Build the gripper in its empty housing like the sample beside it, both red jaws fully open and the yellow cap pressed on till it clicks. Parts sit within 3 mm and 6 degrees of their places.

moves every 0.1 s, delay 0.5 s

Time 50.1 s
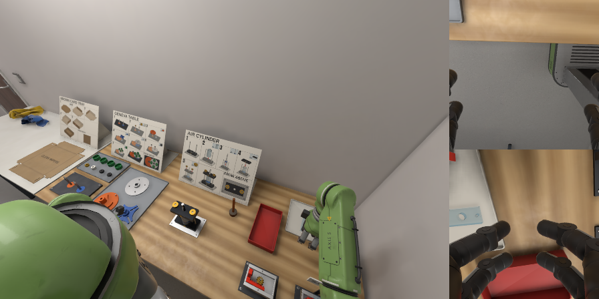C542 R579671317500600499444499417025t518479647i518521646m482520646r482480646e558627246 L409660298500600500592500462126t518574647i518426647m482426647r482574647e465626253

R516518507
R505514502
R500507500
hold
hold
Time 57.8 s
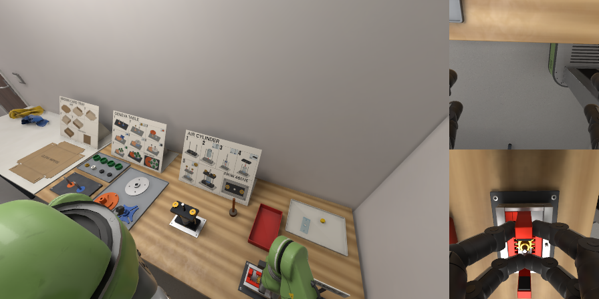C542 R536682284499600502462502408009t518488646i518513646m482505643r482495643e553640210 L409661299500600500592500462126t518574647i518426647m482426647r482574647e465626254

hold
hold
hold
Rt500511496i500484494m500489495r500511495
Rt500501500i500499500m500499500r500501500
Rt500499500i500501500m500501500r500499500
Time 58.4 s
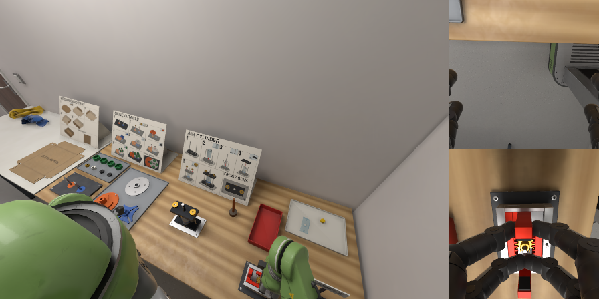C542 R536682284499600502462502408009t518488646i518513646m482505643r482495643e553640210 L409661299500600500592500462126t518574647i518426647m482426647r482574647e465626254

Rt500499500i500501500m500501500r500499500
Rt500498499i500501499m500502499r500498499
Rt500498499i500502499
Rt500491500i500509500m500512502r500488502
Rt500489501i500512501m500517503r500483503
Ri500510501m500516503r500484503
Rm500511502r500489502
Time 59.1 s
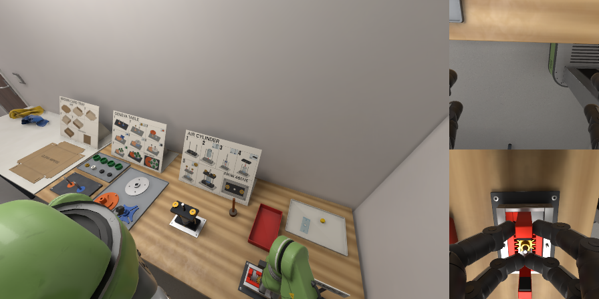C542 R536682284499600502462502408014t518485646i518515646m482507643r482493644e553640210 L409661299500600500592500462126t518574647i518426647m482426647r482574647e465626254

Rt500498500i500502500
hold
Rr500498500
Rm500501500
R500495499
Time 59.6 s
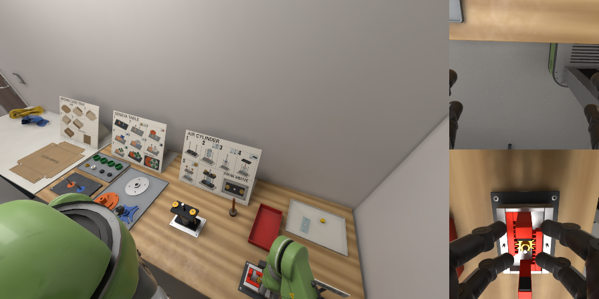C542 R536682284499600502462502408035t518475647i518526647m482522646r482479646e553640210 L409661299500600500592500462126t518574647i518426647m482426647r482574647e465626254

R500487499
R507480506499506500500
R519477519499517500500
R532482531499527500500
R540492540499534500500
R544499544499537500500
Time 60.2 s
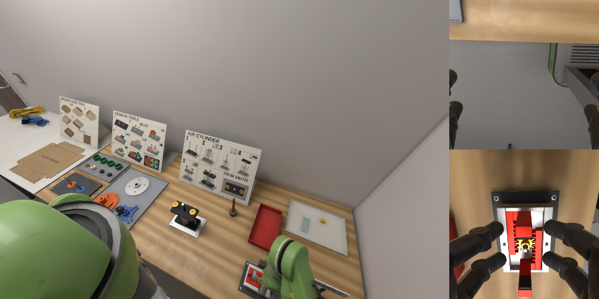C542 R536680284499600503462502408039t518473647i518527647m482527647r482473647e553640210 L409661299500600500592500462126t518574647i518426647m482426647r482574647e465626254

R546503545500539500500
R546504544500539499500
R546504543500539499500
R545504543500539499500
R545505543501539499500
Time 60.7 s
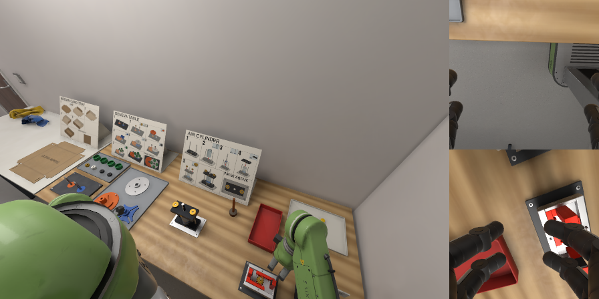C542 R550673298499600501428500430039t518473647i518527647m482527647r482472647e550636222 L409661299500600500592500462126t518574647i518426647m482426647r482574647e465626254

R544507542501537499500
R542512541501536499500
R536520535501531499500
R528530527501525499500
R518533517502517499500
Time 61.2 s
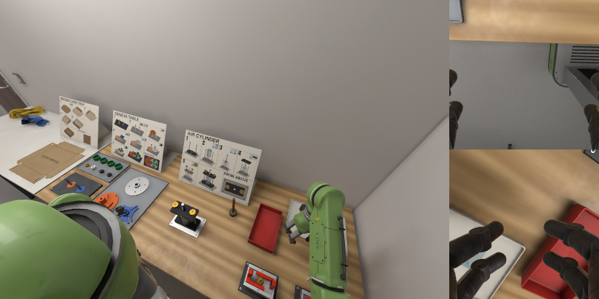C542 R573675320499600499400499492039t518473647i518527647m482527647r482472646e556637247 L409660298500600500592500462126t518574647i518426647m482426647r482574647e465626253

R508528508502508499500
R501519502
R498509499
hold
hold
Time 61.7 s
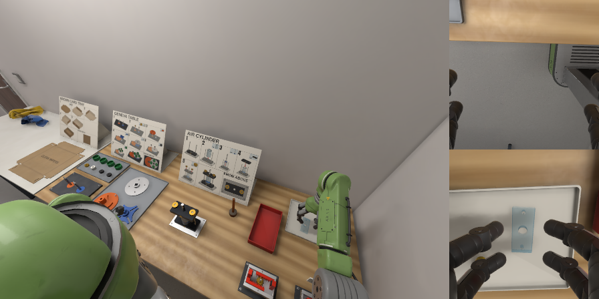C542 R591686338499600498411500545039t518473647i518527647m482527647r482472646e566637266 L409660298500600500592500462126t518574647i518426647m482426647r482574647e464626253

hold
R500508500
R499515500
R499516499500501500500
R500510499
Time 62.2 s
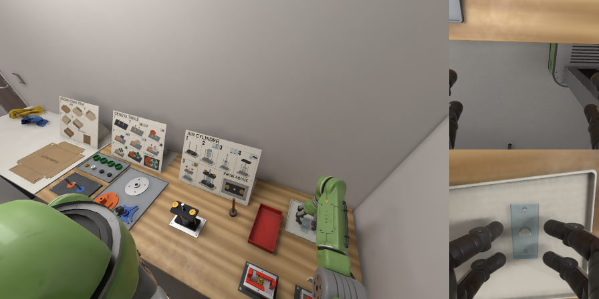C542 R592692340500600500413500549039t518473647i518527647m482527647r482472646e567638268 L409660298500600500592500462126t518574647i518426647m482426647r482574647e465626253

R500505499
hold
hold
hold
Rt500503500i500498500m500498500r500502500
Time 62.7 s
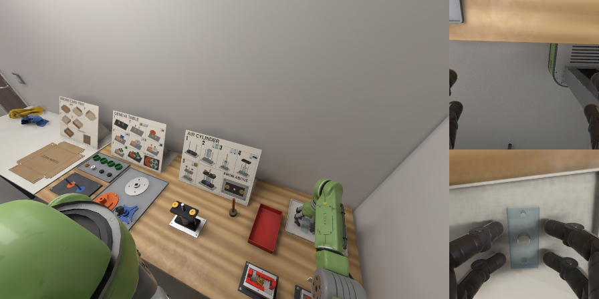C542 R592698340500600500413500549039t518473647i518527647m482527647r482472646e567639267 L409660298500600500592500462126t518574647i518426647m482426647r482574647e464626253

Rt500505500i500495500m500495500r500508500
Rr500510500
Rt500505500i500495500m500495500r500505500
Rt500505500i500495500m500495500r500505500
Rt501500500i500499500m500495500r500506500
Rt500499500i500500499m500501500
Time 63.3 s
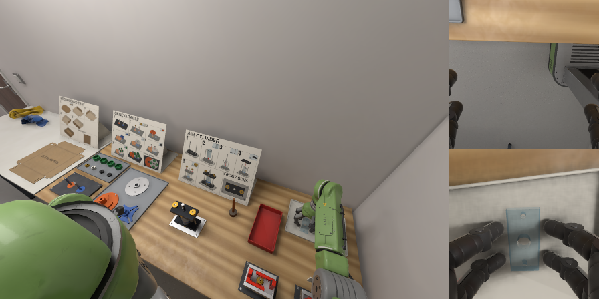C542 R592698340500600500413500549037t518474647i518527646m482527646r482472646e567639267 L409661298500600500592500462126t518574647i518426647m482426647r482574647e465626253

Rt500504499i500496499m500497499r500504499
Rt500509498i500491498m500492498r500509497
Ri500490498m500490497r500510497
Rt500507498r500510497
R499494498
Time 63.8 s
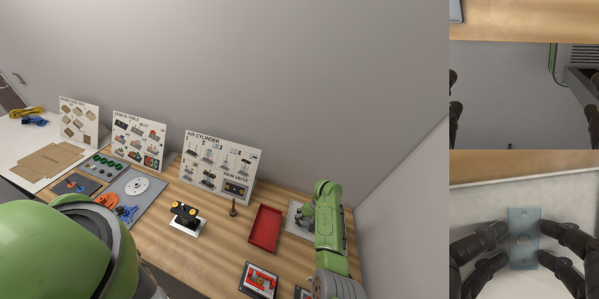C542 R592698340500600500413500549030t519477647i518523647m482522647r482476647e567639268 L409660298500600500592500462126t518574647i518426647m482426647r482574647e465626254

R497485497
R489474490500499500500
R479469481
R469469472500498500500
R463471467500498500500
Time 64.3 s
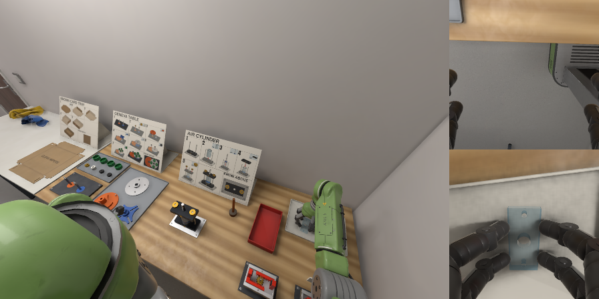C542 R592698340500600500413500549028t519479647i518522647m482521646r482477647e567639267 L409660298500600500592500462126t518574647i518426647m482426647r482574647e465626253

R459474464499498500500
R459476464499498501500
R459478464499498501500
R459478464499498501500
R458478464498497501500
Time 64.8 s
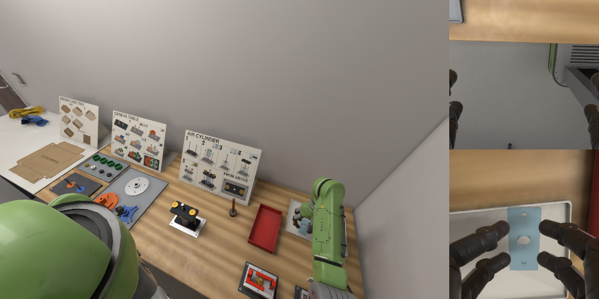C542 R582685331500600501412500547028t519479647i518522647m482521646r482477647e562641261 L409660298500600500592500462126t518574647i518426647m482426647r482574647e464626253

R458478463
R458478463499498500500
R459479463499498500500
R459484464499497501500
R460493465e501486469
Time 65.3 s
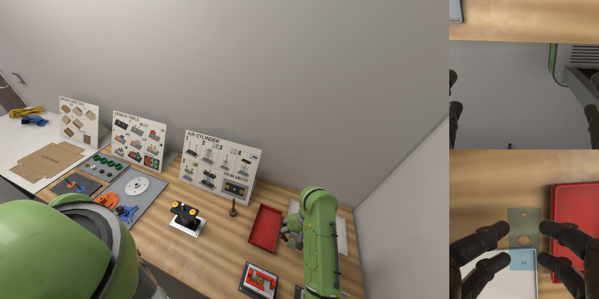C542 R562673313500600502410500544028t519479647i518522647m482521646r482477647e554640243 L409661298500600500592500462126t518574647i518426647m482426647r482574647e465626253

R465510469499498501500e503500474
R473527475i500490497r500508498
R484539485e504523487 Le500500500
R492540493
R497534498
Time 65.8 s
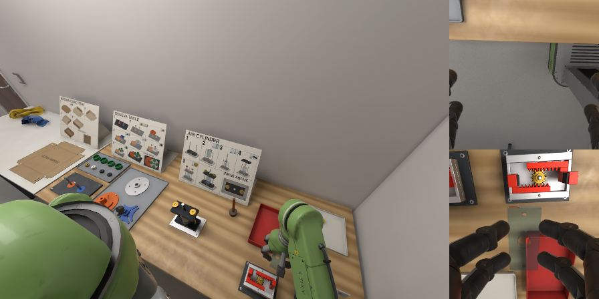C542 R541663295500600501408500540028t519479647i518522647m482521646r482477647e550629225 L409661299500600500592500462126t518574647i518426647m482426647r482574647e465626254

R500523499
R501511499
R500504499
hold
hold
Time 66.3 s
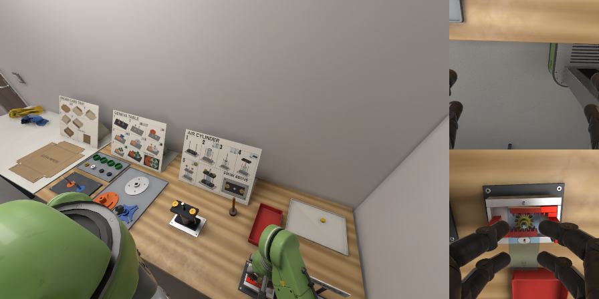C542 R531677286500600500408500539027t519479647i518522647m482521646r482477647e552635216 L409659299500600500592500462126t518574647i518426647m482426647r482574647e465625254

R501502500500498500500
R501506500500496500500
R501508500
R501507500
R501505499
R500504499
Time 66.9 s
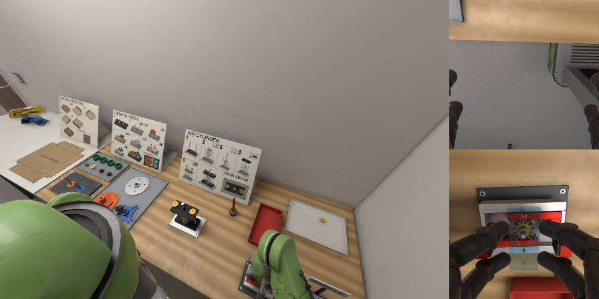C542 R531682286500600500408500539027t519479647i518522647m482521646r482477647e552639215 L409660299500600500592500462126t518574647i518426647m482426647r482574647e465625254

hold
R500501499
R500500500
hold
hold
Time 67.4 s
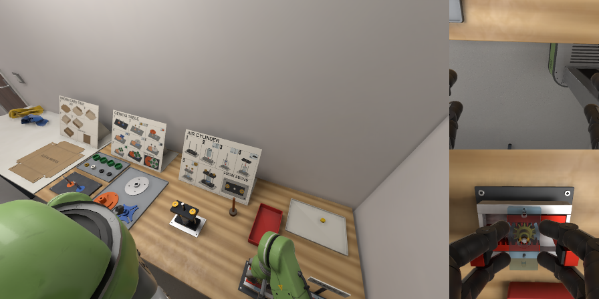C542 R531685286500600500407500536027t519479647i518522647m482521646r482477647e552640214 L409660299500600500592500462126t518574647i518426647m482426647r482574647e465625254

R501500500
hold
R501500499
hold
R500501499
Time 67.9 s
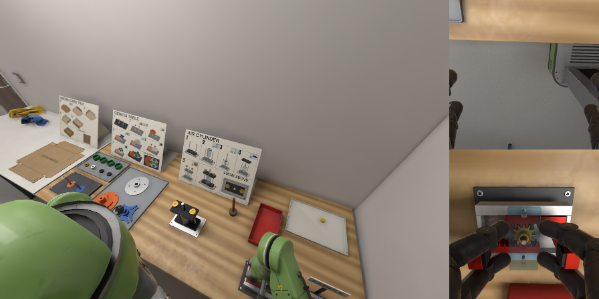C542 R531686286500600500407500536027t519479647i518522647m482521646r482477647e552640214 L409660299500600500592500462126t518574647i518426647m482426647r482574647e465625254

R500503500
R500503500
R500503500
R500503500
hold
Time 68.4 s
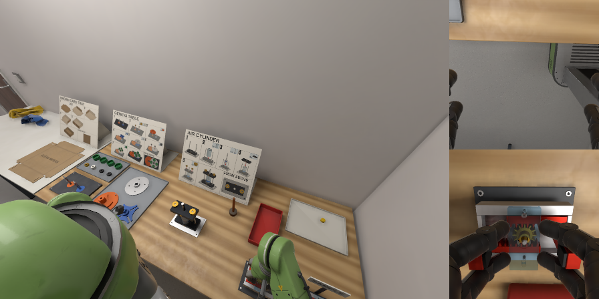C542 R531686286500600500407500536027t519479647i518522647m482521646r482477647e552641214 L409660299500600500592500462126t518574647i518426647m482426647r482574647e465625254

hold
hold
Rt500504499i500495498m500496499r500504499
Rt500499500i500499500m500499500r500501500
Ri500501500m500501500r500499500
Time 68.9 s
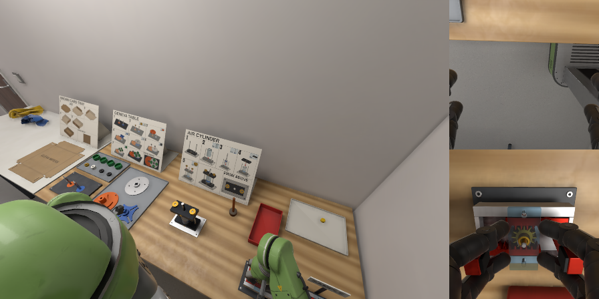C542 R531688287500600500407500536027t519479647i518522647m482521646r482477647e552641214 L409660299500600500592500462126t518574647i518426647m482426647r482574647e465625254

Rt500498500i500502500m500502500r500498500
Rt500498500i500502500m500502500r500497500
Rt500497500i500503500m500503500r500497500
Rt500495500i500504500m500504500r500495500
Rt500495499i500502500m500504500r500495500
Rt500496499i500501500r500495500
hold
R501496499
R501489499
R500476500t500501500r500502500
